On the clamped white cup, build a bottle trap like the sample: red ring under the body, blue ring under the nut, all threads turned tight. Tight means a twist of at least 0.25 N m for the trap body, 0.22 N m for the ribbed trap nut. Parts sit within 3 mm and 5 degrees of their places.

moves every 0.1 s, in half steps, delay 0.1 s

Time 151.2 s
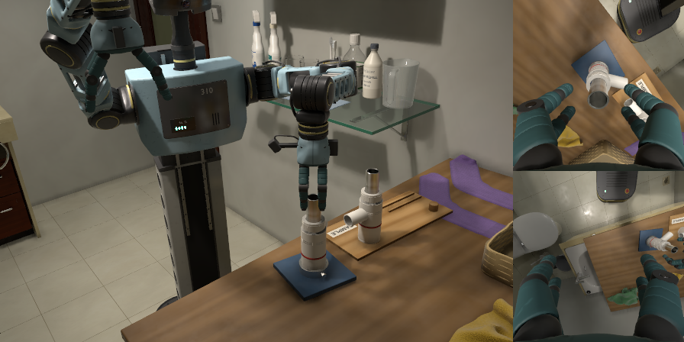C526 R440553443500600500593500537112t519434631i519566631m481566631r481434631e398535496 L524612463500600499513501599069t519543631i519457631m481457631r481543631e548572535

L487442590e540474551
L488474588
L491492574
L494498552
hold
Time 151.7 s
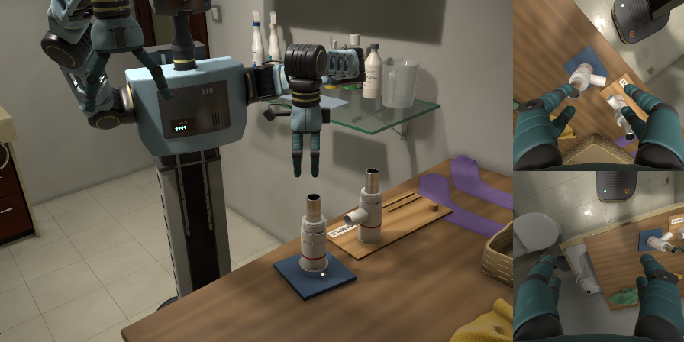C526 R441553443500600500593500537112t519434631i519566631m481566631r481434631e399536496 L522604477500600499513501599069t519543631i519457631m481457631r481543631e555569544

hold
hold
hold
hold
hold
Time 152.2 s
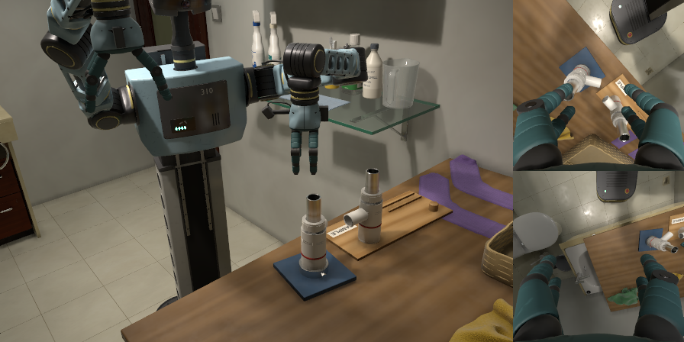C526 R441553443500600500593500537112t519434631i519566631m481566631r481434631e399536496 L521604479500600499513501599069t519543631i519457631m481457631r481543631e555569545

hold
hold
hold
hold
hold
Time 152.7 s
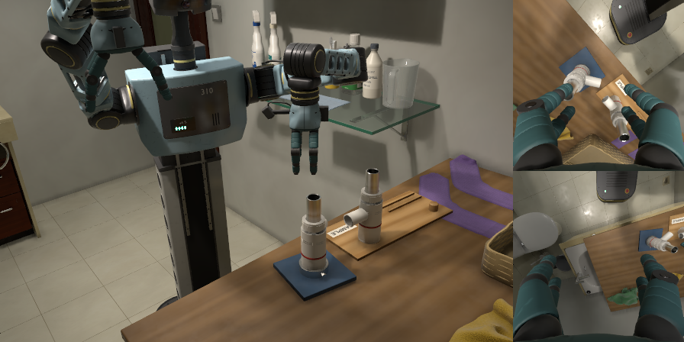C526 R441553443500600500593500537112t519434631i519566631m481566631r481434631e399536496 L521604479500600499513501599069t519543631i519457631m481457631r481543631e555569545

done
